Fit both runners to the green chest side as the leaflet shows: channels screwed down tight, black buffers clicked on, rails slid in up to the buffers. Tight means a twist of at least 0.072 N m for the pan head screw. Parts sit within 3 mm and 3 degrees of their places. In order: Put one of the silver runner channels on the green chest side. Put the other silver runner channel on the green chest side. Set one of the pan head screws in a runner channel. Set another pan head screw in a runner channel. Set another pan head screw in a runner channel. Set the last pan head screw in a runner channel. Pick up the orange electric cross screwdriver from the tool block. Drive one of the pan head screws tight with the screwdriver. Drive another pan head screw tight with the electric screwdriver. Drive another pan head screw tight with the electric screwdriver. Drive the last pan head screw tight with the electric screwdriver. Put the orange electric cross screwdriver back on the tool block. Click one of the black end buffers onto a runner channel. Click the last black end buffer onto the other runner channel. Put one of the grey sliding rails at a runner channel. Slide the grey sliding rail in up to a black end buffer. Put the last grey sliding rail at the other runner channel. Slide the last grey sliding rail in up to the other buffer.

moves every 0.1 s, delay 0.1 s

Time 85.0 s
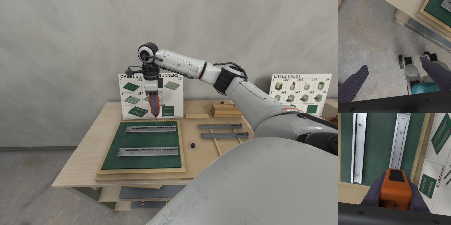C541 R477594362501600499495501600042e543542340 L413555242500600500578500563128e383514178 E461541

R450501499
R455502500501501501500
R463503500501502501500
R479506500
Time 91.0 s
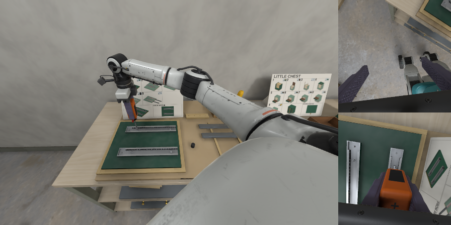C541 R452602362500600500496500600042e521543335 L413555242500600500578500563128e383514179 E461541

hold
R500506500499500500500
R500502500499497500500
R500498500
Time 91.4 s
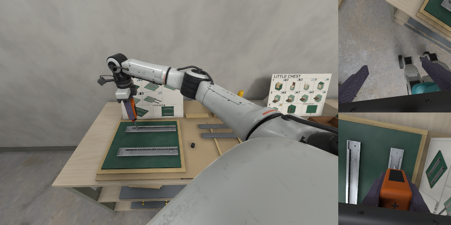C541 R452602362500600500494500600042e522543335 L413555242500600500578500563128e383514178 E461541

R500494499
R500488499
R500483499
R500485500
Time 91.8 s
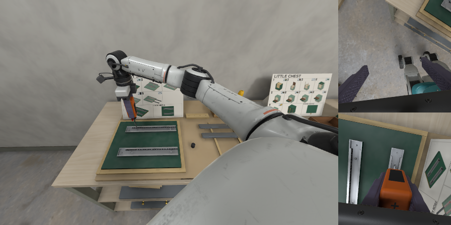C541 R452598361500600499494501600042e521541335 L413555242500600500578500563128e383514178 E461541

R500487498
R501488487
R501490474500501500500
R501495462500502500500
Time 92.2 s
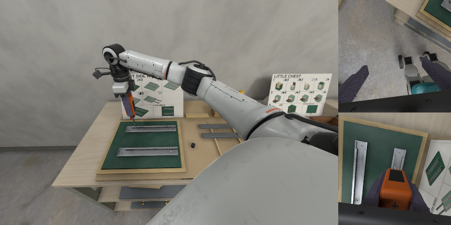C541 R452593353500600500495500600042e523540336 L413555242500600500578500563128e383514178 E461541

R501499453
R501501450500502500500e506500502
R501501450e502498501
R502502455499502499500e500499500
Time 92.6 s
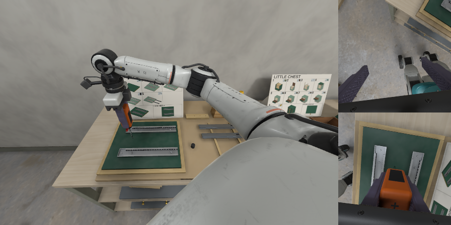C541 R453594334500600501497499600042e527542337 L413556242500600500578500563128e383515178 E461541

R501504464
R500506480
R500510493
R500506499
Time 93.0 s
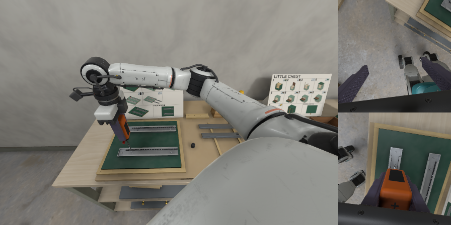C541 R453597324501600500498500600042e526543336 L413556242500600500578500563128e383514178 E461541

hold
hold
R499503499
R499506499500500501500
R500506499
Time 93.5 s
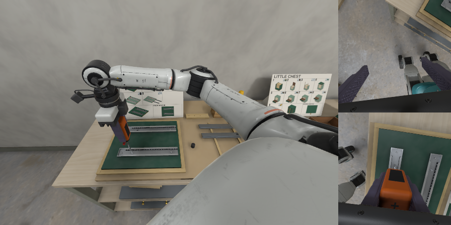C541 R453599324501600500498500600042e526544336 L413556242500600500578500563128e383514178 E461541

R500505500
R500505500
R500506500
R500507499
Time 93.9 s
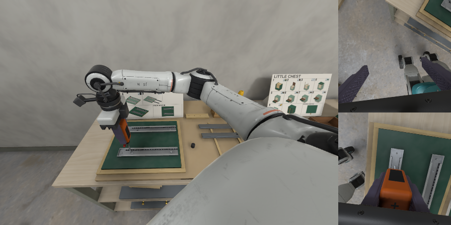C541 R453601324500600500498500600042e526545336 L413556242500600500578500563128e383514178 E461541

R499509499
R499511500
R499512500
hold
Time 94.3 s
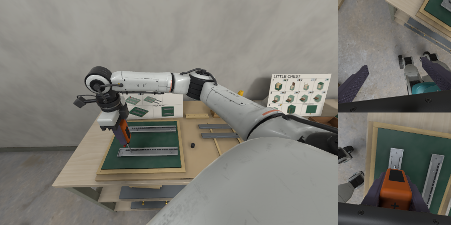C540 R453602324501600500498500600042e526545337 L413556242500600500578500563128e383515179 E461541

R500513499
hold
hold
hold
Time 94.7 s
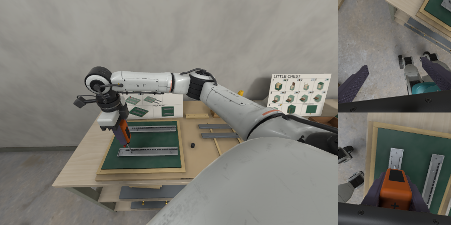C540 R453602324500600501498499600042e526545337 L413556242500600500578500563128e383515179 E461541

hold
R499513500
hold
hold
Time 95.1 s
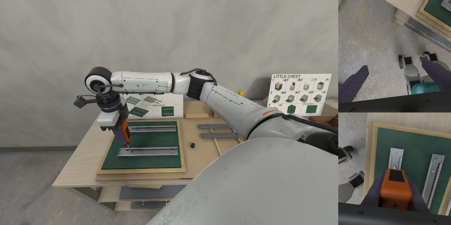C540 R453602324501600500498500600042e525545337 L413556242500600500578500563128e383514179 E461541

hold
R500513499
hold
hold
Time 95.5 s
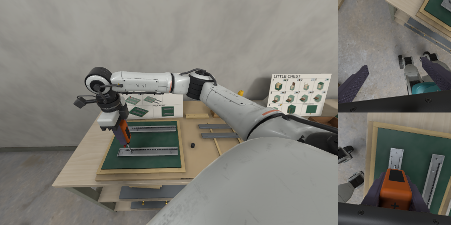C541 R453602324500600501498499600042e526545337 L413556242500600500578500563128e383514179 E461541

hold
R500513500
hold
hold
